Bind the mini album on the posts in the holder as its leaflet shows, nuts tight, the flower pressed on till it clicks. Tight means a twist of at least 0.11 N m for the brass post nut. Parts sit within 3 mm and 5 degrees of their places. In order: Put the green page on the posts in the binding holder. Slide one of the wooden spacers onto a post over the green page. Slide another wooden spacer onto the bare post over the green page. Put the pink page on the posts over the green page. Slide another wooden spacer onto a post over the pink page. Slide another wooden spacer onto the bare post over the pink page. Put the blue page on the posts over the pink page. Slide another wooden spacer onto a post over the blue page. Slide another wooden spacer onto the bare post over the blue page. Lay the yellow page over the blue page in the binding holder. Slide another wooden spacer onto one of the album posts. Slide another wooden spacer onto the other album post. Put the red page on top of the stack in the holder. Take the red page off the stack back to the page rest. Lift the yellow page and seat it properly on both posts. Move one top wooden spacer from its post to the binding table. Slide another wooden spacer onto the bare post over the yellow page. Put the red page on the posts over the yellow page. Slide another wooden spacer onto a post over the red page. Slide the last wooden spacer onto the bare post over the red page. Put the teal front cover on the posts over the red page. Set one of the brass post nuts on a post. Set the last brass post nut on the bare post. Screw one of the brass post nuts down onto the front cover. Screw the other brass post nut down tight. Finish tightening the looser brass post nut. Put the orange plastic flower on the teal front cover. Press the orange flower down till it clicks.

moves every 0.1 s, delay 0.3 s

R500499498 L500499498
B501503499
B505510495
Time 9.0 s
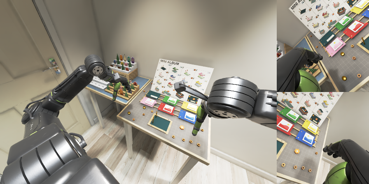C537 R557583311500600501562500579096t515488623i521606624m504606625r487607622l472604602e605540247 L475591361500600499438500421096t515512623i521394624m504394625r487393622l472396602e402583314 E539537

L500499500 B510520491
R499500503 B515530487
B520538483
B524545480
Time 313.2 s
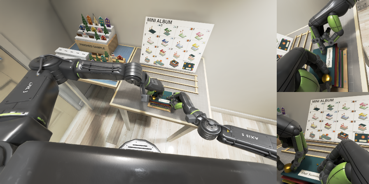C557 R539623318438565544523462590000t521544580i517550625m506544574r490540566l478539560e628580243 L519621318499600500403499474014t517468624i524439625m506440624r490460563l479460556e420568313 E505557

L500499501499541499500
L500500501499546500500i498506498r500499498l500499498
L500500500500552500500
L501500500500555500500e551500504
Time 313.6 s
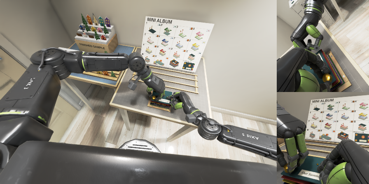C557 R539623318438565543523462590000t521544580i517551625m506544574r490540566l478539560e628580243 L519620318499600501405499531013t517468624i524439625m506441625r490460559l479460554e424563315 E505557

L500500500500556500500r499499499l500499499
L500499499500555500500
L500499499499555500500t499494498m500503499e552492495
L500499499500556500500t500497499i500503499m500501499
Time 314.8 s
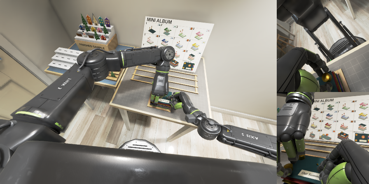C557 R539623318438565543523462590000t521544580i517550625m506544574r490540566l478539560e627580243 L519621318500600501505499600022t517472624i524434625m506436625r491460557l478459551e458565316 E505557

L499498499499446498500r499500506
Ri499505501 L499497499500450498500r499499504l500500502
L499498499500457499500r499499503l500500502e471481497
L500498499500461499500r500500502
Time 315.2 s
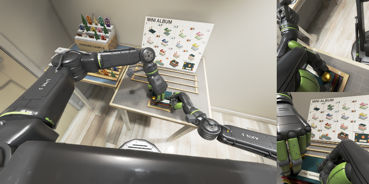C557 R539623318438565543523462590000t521544580i517550625m506544574r490540566l478539560e628580243 L519621318499600501429499571024t516472624i524433625m506434625r491460561l479460555e436567317 E505557

L500498499500463499500l500500502
L499499498499465499500e489499497
L498499498499466499500l500500501e492521495
L498499498500461500500e498543492
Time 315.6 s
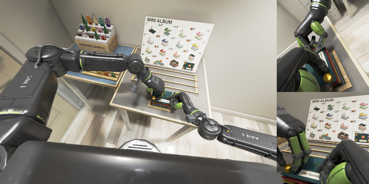C557 R539623318438565543523462590000t521544580i517551625m506544574r490540566l478539560e628580243 L519621319499600501401499513024t516472624i524433625m506434625r490460565l479460558e423560315 E505557

L499499499500454500500t499501500i500501500l500501501e509555490
L499499501501449500500t499497500i500505500m500504500
L499500500501446500500
L500499500501474500500t500497501i500504500m500504500
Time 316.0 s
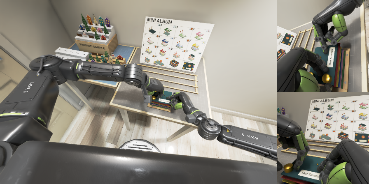C557 R539623318438565543523462590000t521544580i517551625m506544574r490540566l478539560e628580243 L519621318499600500410499457024t516472624i524433625m506434625r490460566l478460559e420568313 E505557

L500499500500519500500t500501500i500501500m501500500
L498500501500544501500t501496499i499501499m500501499r500500499l501500499
L498500501500548501500t501492498i499503499m500502499r500500497l501499497e477476502
Ri499504500 L500499500500546500500t501489497i499506498m500505498
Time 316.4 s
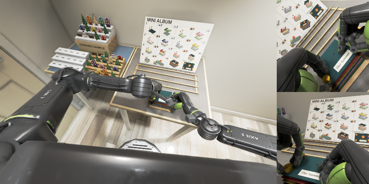C557 R539623318438565543523462590000t521544580i517551625m506544574r490540566l478539560e627580243 L519621318500600500440500420019t515472625i524438625m506438625r490460566l478461560e428581312 E505557

L500499500500543499500m500504499r500500497l501500497
L500499500500541499500t500492498r500500497l501500498
L500498501500541499500i499507498l500500498
L500499500500541500500r500500497l500500498
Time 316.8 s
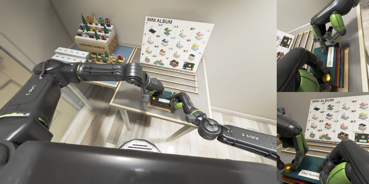C557 R539623318438565543523462590000t521544580i517551625m506544574r490540566l478539560e628580243 L519621318499600500402499478014t515468624i524438625m506441623r490460563l479460557e420572312 E505557

L500499500500542500500m500502500l500500498
L500500499500547500500t500492498i499509498r500499497l500499498
Ri499503500 L500500499500552500500
L499500499500555501500e551495505
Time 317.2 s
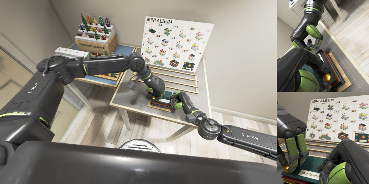C557 R539623318438565543523462590000t521544580i517551625m506544574r490540566l478539560e628580243 L519621318500600501408499539013t515467623i524438625m506442624r490460560l479460554e424570314 E505557

L499500499500556501500t501492498m500502499r500499499l500499499e555485504
L499500499500555501500
L498499499501555501500t501494499i498507498
L498500499501555501500t500498499i499503499m500501500e546488493
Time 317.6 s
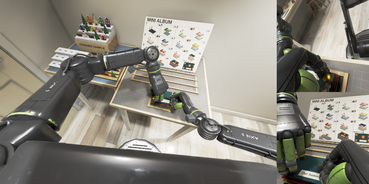C557 R539623318438565543523462590000t521544580i517550625m506544574r490540566l478539560e628580243 L520621318501600500454500589012t514467623i524438626m506442624r490459558l479460552e441571316 E505557

L498500500501552501500t500501500i500499500m500499500r500501500l500501501
L498499500501534501500t500503500i501497500m500497500
Lt500504500i500496500m500495500
hold
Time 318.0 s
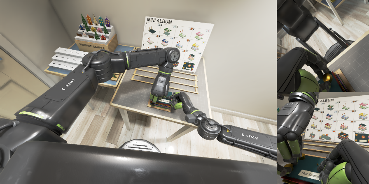C557 R539623318438565543523462590000t521544580i517550625m506544574r490540566l478539560e627580243 L520621318501600500544500590013t514468624i524438626m506442624r490459557l478459552e462566315 E505557

L498500500500500500500t500501500i500498500
hold
L500499499500498500500
Ri499504500 L500499499500480500500
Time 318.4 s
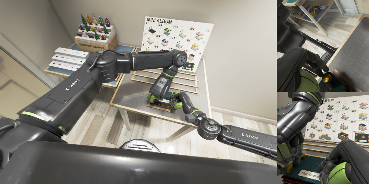C557 R539623318438565543523462590000t521544580i517550625m506544574r490540566l478539560e627580243 L519621318500600500561500579022t514472624i524433626m506437624r491460557l478460552e468564314 E505557

L499500500500458500500e475507506
L498500501500448500500m500498500r500500502l501500502
L498499501500446499500t501501501i499500500m500498501r500499505l500500502
L499499500500445499500m500498501e450508504
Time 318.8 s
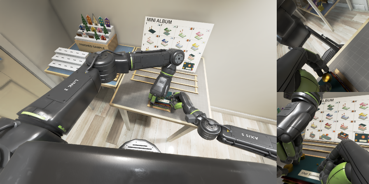C557 R539623318438565543523462590000t521544580i517550625m506544574r490540566l478539560e627580243 L519621318500600500543500590022t514471624i525433626m506436624r491460557l478460552e466565315 E505557

L499498500500445499500r500500504l500500502
Ri499504501 L499498500500445499500t500501500m500499500
L499498500500445499500r499500502e450499495
L499498500500450499500r499500502l500500502
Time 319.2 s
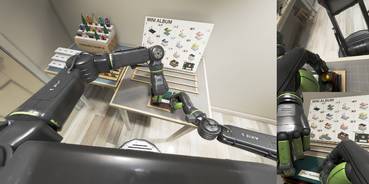C557 R539623318438565543523462590000t521544580i517550625m506544574r490540566l478539560e628580242 L519621318499600501463499593024t515472625i524433626m506434625r491459562l478460554e447569317 E505557

Ri499505501 L499498499500456498500r500500502
L499499499500460498500l500500502
L499499498500461499500e483505494
L499499498500461500500e490525491
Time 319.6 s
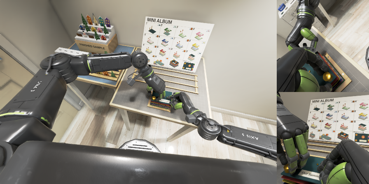C557 R539623318438565543523462590000t521544580i517551625m506544574r490540566l478539560e628580243 L519621319499600500408499539025t515473624i524433626m506433625r490459565l478460557e427569315 E505557

L499499498500458500500l501501502e498543487
Ri499504501 L498499500500452500500e510553484
L498499500500446499500t500495500i500506499m500505500
L499499500500444500500r500500501
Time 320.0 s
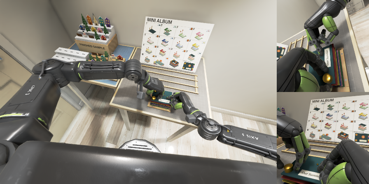C557 R539623318438565543523462590000t521544580i517551625m506544574r490540566l478539560e628580243 L519621318499600500402499481025t515473624i524433626m506433625r490459565l478460558e419572312 E505557

Ri499502500 L500499500501466500500t500495500m500505500
L500500500501510501500t501497499i500501500m500500499r500501500l500500499
L499500500500542501500t502492497i500502499m500501499r500500497l500500497
Ri500501500 L498500501500552501500t502488496i499504498m500502498
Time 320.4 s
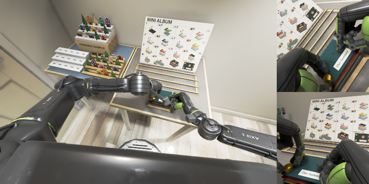C557 R539623318438565543523462590000t521544580i517552626m506544574r490540566l478539560e628580243 L519621319501600500443500418018t514471625i524438625m506438625r490459566l479461560e428589308 E505557

L500499501500551500500i499504499r500500497l501500497e483462511
L501498501500546499500t499491498i499506499r500500497l501499497e492453515
L500498502500542499500e502464512
L500498502500542499500r500500497l500500498
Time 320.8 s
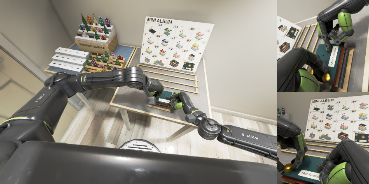C557 R539623318438565544523462590000t521544580i517550625m506544574r490540566l478539560e628580243 L519621318499600500407499463014t516468624i524438625m506439623r490460563l479461557e422585308 E505557

Ri499503500 L500499501500543499500i499507498m500502500r500500497l500500498
L500499501500545500500t499491498l500500498
L500499501500549500500r499499498l500499498
Ri499503500 L500499500499553500500
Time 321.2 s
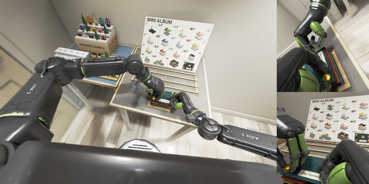C557 R539623318438565544523462590000t521544580i517550625m506544574r490540566l478539560e628580243 L519621318499600501402499519014t516468624i524438625m506440623r491460561l479460555e422571313 E505557

L500499499499556500500e553493505
L500499499500556500500i498509497m500503499r500499498l500499499
Ri499504500 L499499499500556500500e552486499
L499499499500556501500t500495498i499506498m500502499r500499499e552478497
